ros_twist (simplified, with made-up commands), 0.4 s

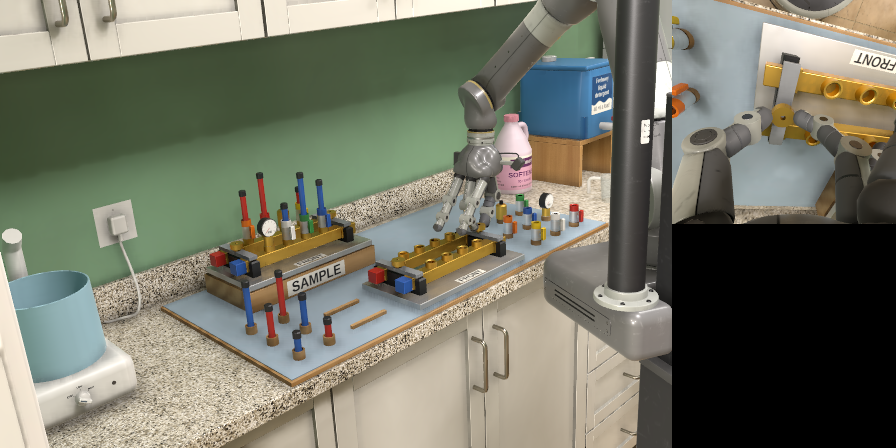R 515 112 979, -4 7 -100, -55 83 8, 24, tips 0 -26 175, 30 122 159, 0 21 177, -30 121 160. Camera -887 789 1502, 92 -23 -31, -27 -96 -9

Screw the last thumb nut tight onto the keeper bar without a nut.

twist: {linear: {x: -0.001, y: 0.001, z: -0.001}, angular: {x: -0.03, y: 0.00, z: -1.27}}
gripper: {position: 0.007}
thumb: {thumb_x: 0.000, thumb_y: 0.016, thumb_z: -0.004}
index: {index_x: 0.000, index_y: -0.023, index_z: 0.017}
middle: {middle_x: 0.000, middle_y: -0.024, middle_z: -0.007}
ring: {ring_x: 0.000, ring_y: -0.031, ring_z: 0.023}
